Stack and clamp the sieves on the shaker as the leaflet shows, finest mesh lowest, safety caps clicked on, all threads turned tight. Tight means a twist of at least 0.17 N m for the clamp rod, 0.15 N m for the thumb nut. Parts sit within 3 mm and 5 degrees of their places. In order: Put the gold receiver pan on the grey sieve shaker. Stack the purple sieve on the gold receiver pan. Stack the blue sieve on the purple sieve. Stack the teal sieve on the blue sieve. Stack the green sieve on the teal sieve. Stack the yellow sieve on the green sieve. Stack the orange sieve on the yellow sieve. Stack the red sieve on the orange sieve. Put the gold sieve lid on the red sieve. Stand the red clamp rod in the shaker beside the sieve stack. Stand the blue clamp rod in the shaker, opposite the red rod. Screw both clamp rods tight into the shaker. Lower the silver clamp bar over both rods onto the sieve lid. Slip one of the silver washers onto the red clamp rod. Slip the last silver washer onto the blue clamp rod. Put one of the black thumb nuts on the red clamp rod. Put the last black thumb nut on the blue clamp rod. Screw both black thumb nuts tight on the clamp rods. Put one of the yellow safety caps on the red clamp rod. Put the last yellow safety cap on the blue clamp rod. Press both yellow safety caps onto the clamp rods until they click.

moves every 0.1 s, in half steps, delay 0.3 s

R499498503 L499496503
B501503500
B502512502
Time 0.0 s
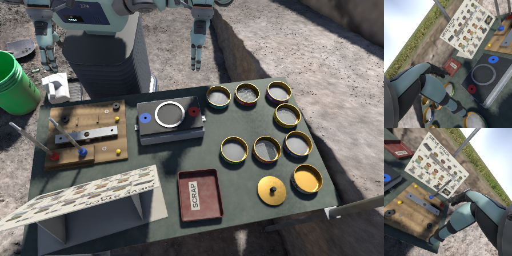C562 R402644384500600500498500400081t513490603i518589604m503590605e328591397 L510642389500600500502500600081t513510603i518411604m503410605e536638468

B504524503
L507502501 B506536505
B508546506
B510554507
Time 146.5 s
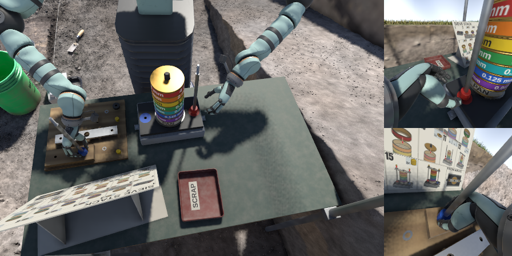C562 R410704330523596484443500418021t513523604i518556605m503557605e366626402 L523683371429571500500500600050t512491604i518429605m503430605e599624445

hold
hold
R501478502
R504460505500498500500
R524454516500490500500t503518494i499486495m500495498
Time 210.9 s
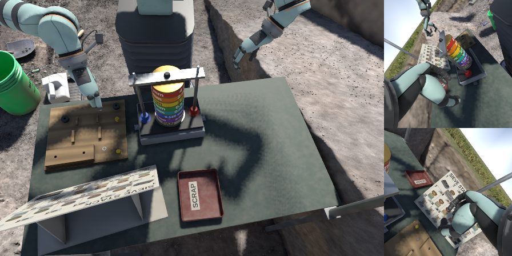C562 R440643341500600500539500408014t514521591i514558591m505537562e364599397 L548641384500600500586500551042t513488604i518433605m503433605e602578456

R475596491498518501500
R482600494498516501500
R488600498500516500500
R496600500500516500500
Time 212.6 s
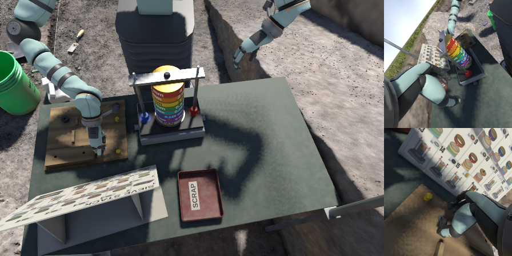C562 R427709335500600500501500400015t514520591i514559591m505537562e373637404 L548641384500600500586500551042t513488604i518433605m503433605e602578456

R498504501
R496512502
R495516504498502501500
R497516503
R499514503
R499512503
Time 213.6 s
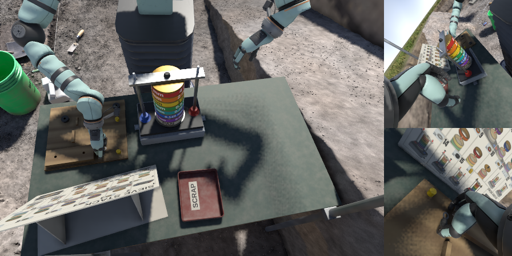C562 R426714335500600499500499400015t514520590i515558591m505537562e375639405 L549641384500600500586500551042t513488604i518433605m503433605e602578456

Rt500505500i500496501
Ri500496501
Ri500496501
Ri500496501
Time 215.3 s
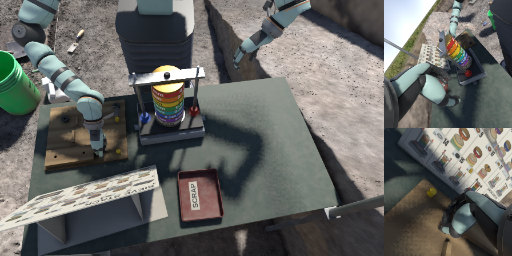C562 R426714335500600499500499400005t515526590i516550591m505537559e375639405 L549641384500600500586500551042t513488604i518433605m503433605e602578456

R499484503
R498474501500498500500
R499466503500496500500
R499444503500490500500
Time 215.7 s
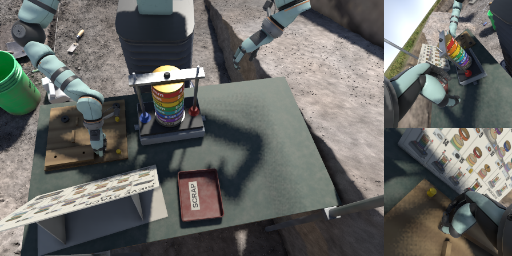C562 R426714336500600500500500400004t515526590i516549592m505537556e374639405 L549641384500600500586500551042t513488604i518433605m503433605e602578456

R499418503500484500500
R499402503500480500500e465436489
R499394503500478500500e465428489
R502392504502478499500e470430491
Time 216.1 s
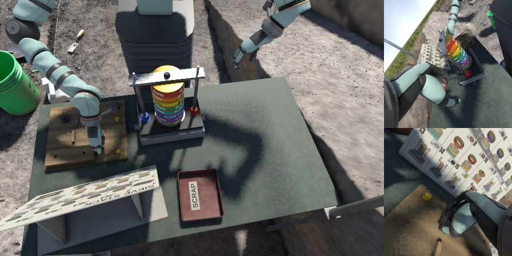C562 R426706335500600499504499400004t515526591i516549592m505537555e371635404 L548641384500600500586500551042t513488604i518433605m503433605e602578456

R508392508502478499500e475432493
R517392515502478499500e482436493
R526396521500476500500e487442495
R538402527500476500500e496446491
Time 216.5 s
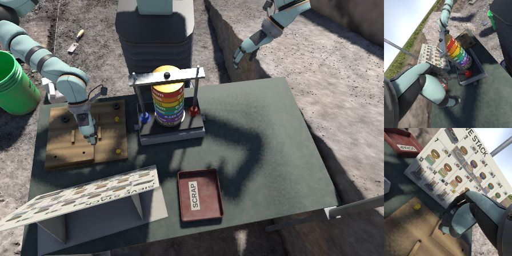C562 R426684336500600499520499402004t515526591i516549592m505537555e363621402 L548641384500600500586500551042t513488604i518433605m503433605e602578456

R544406533502474499500
R551412537502474499500
R557416541502474499500
R562420543502476499500
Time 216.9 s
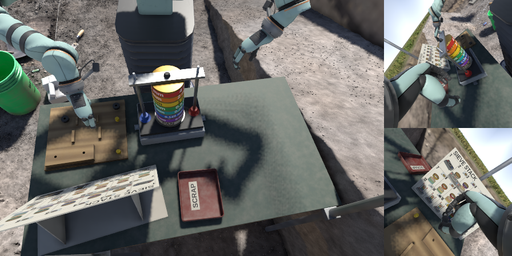C562 R432662340500600499536499407004t515526591i516549592m505537555e360608401 L548640384500600500586500551042t513488604i518433605m503433605e602578456

R565426546500476500500
R569430549500472500500
R569436549502470499500
R563452547502472499500
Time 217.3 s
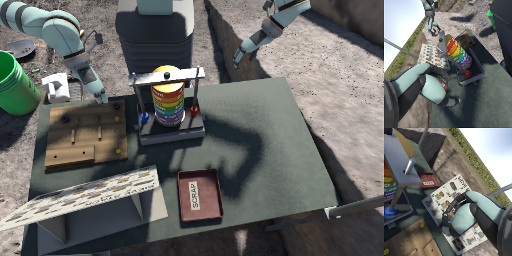C562 R444644348500600499553499415004t515526591i516549592m505537555e363599398 L548641384500600500586500551042t513488604i518433605m503433605e602578456

R557470541500476500500
R538496527499482498500
R517516515501488497500
R505514507
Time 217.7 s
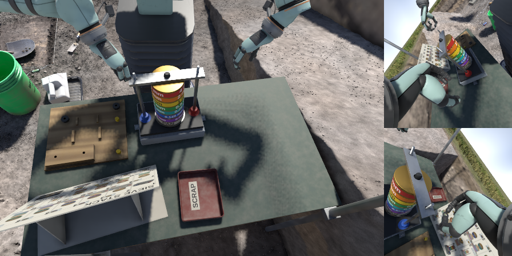C562 R459631359500600500570500429004t515526591i516549592m505537555e370592393 L549641384500600500586500551042t513488604i518433605m503433605e602578456

R499504503500498500500
hold
hold
hold
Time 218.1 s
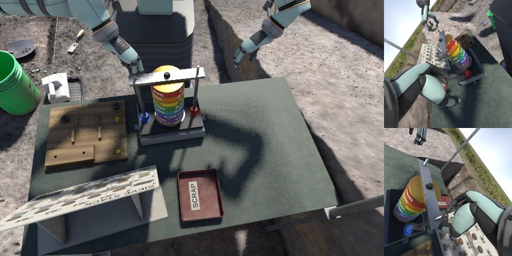C562 R465633362500600500577500436004t515526591i516549592m505537555e373594390 L549641384500600500586500551042t513488604i518433605m503433605e602578456

hold
R497498503
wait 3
R498500501
R498504501
hold
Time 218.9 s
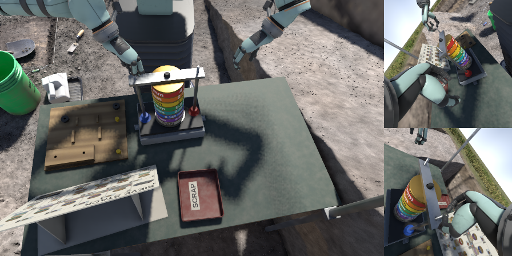C562 R464633363500600500577500436004t515526591i516549592m505537555e373594390 L549641384500600500586500551042t513488604i518433605m503433605e602578456

hold
R499504503
R499510503
R498516501
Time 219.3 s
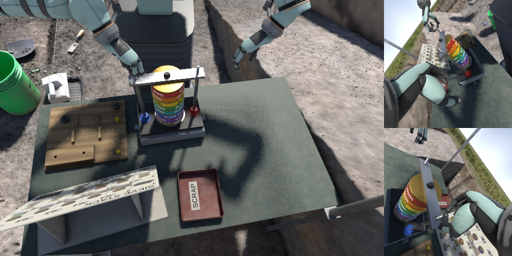C562 R465634362500600500577500436004t515526591i516549592m505537555e373594390 L549641384500600500586500551042t513488604i518433605m503433605e602578456

R498520501
R497524503
R497524503
R499514503
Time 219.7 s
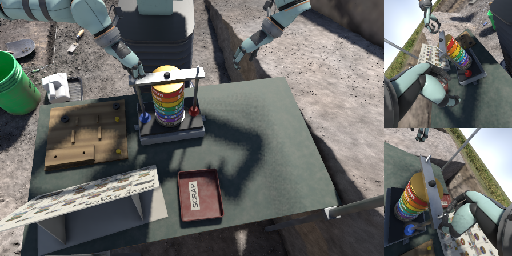C562 R465637362500600500577500436004t515526591i516549592m505537555e373596390 L549641384500600500586500551042t513488604i518433605m503433605e602578456

hold
hold
Rt500503499m500501500
Rt500502499i500498499
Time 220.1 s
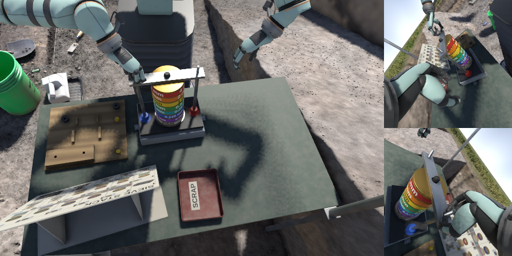C562 R465641362500600500577500436004t515526591i516549592m505537554e373599390 L548641384500600500586500551042t513488604i518433605m503433605e602578456

Rt500501500i500499500m500500501
Rt500499500i500501500m500499500
Ri500502500
Rt500497500i500503500
Rt500497500i500503500
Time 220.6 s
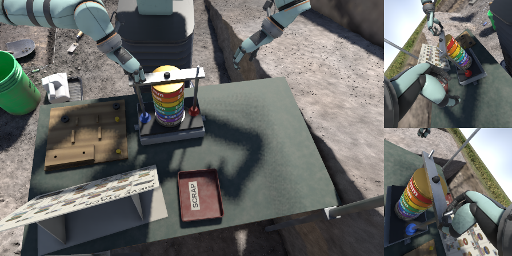C562 R465641362500600500577500436005t515526591i516549592m505537554e373599390 L548641384500600500586500551042t513488604i518433605m503433605e602578456

Rt499494501i499507500m500500502
Rt500497500
Rm500500507
Rm500500507
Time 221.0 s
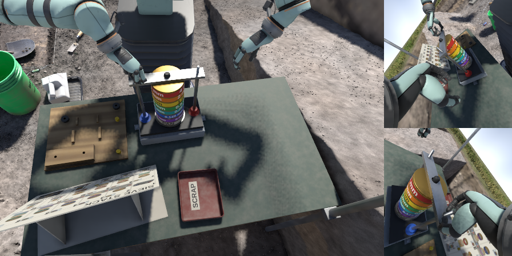C562 R465641362500600500577500436007t515524591i516551592m505537554e373599390 L549641384500600500586500551042t513488604i518433605m503433605e602578456

R498496501
R498486501m500501506
R499472503m500500503
R497456503m499500500
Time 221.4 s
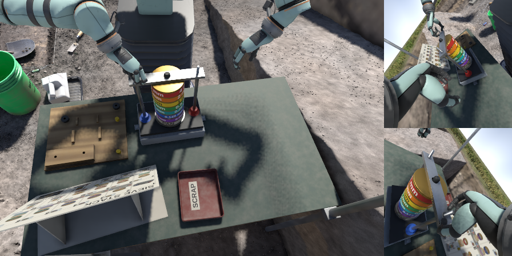C562 R465641362500600500577500436014t515521591i515558592m505536560e373599390 L548641384500600500586500551042t513488604i518433605m503433605e602578456

R496446502m500500498
R498452501
R499466503
R499482503
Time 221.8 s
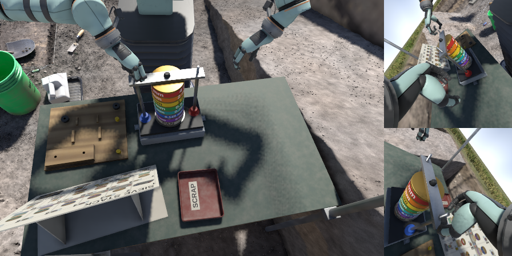C562 R465636362500600500577500436014t515521591i515558592m505537564e373596390 L549641384500600500586500551042t513488604i518433605m503433605e602578456

R499492503
hold
hold
hold
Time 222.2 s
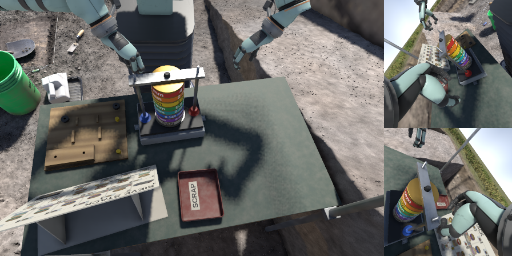C562 R465629362500600500577500436014t515521591i515558592m505537563e373591390 L549641384500600500586500551042t513488604i518433605m503433605e602578456

Rt500498503i499503504m500500503
Rt500490510i499513511m499502517
Rt500479513i501524512m498519535
Rt499475509i503523507m498546537
Rt499480503i504517501m499545524
Rt498489500m500530508
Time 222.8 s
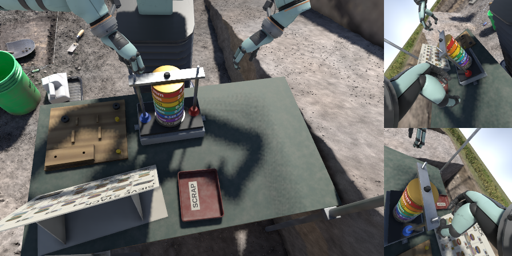C562 R465629363500600500577500436017t515519593i514560595m505536565e373591390 L549641384500600500586500551042t513488604i518433605m503433605e602578456

Rt499494499m500516500
hold
hold
R491500493
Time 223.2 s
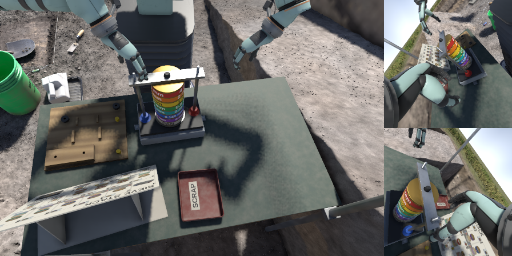C562 R465629362500600500577500436081t513492604i517589604m503582606e373591390 L549641384500600500586500551042t513488604i518433605m503433605e602578456

R481504482t500502501i500498501m500498500
R468522466t500504501i500495502m500499500
R456542451t500502501i500496501m500498500
R448554444t500502501m501500500
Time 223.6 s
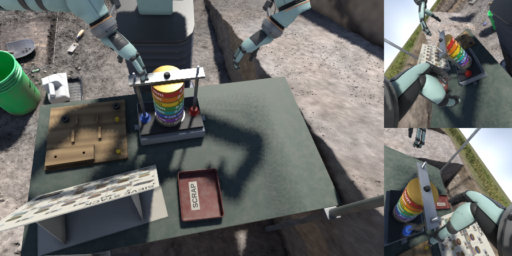C562 R464629362500600500577500436081t513489603i517589604m503590605e373591391 L549641384500600500586500551042t513488604i518433605m503433605e602578456

R445560443t500505501i500497500m500498500
R442564446t500503500i500500499m500496500
R443564457t500503501i500504499m500499500
R442558486t500505501i500502499m500499500
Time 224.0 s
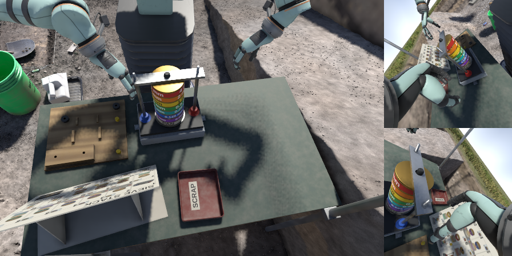C562 R456637352500600500577500436081t513492604i517583606m503588605e369598393 L549641384500600500586500551042t513488604i518433605m503433605e602578456

R444550517t500502500i501502499m500496500
R454532554t499501499i500500499
R462516584t499501499i500498499m500495500
R472508599t500502500i500497500m500495500
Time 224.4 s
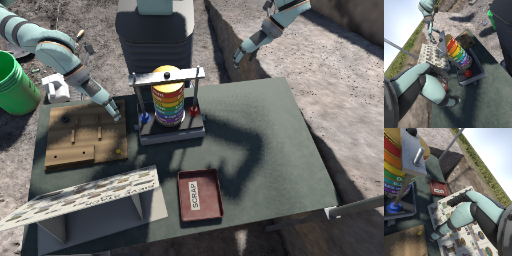C562 R444652343500600500577500436075t513497605i517582606m503586605e364606398 L549641384500600500586500551042t513488604i518433605m503433605e602578456

R480508602t500504500i500496500m500495500
R484526596i500496500m500495500
R486548586t500503500i500496500m500495500
R488568570502498499500t500503500i500496500m500495500
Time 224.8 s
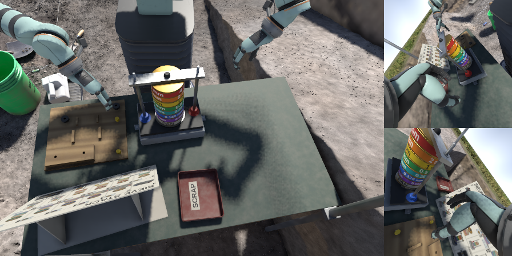C562 R435657358500600499577499436068t513499605i517580605m504580605e353606409 L548641384500600500586500551042t513488604i518433605m503433605e602578456

R491580551t500503500i500496500m500495500
R494590537t500503500i500496500m500496500
R495596528t500503500i500496500m500496500
R497600519t500503500i500496500m500497500
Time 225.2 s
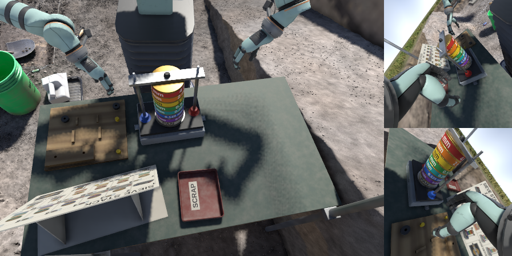C562 R432668376500600499577499436059t513503605i517575606m504574605e346610419 L548641384500600500586500551042t513488604i518433605m503433605e602578456

R498596512t500503500i500496500m500497500
R499580507t500503500i500497500
R499560503t500503500
R499532503t500503500
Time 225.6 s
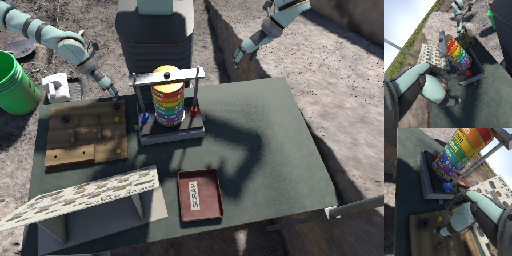C562 R431689382501600500577499437050t513507605i517570606m504569605e347624424 L548641384500600500586500551042t513488604i518433605m503433605e602578456

Ri500498500m500499500
Rt500506499i500495499m500497499
R500496500t500501500i500499500m500499500
Ri500501500m500501500
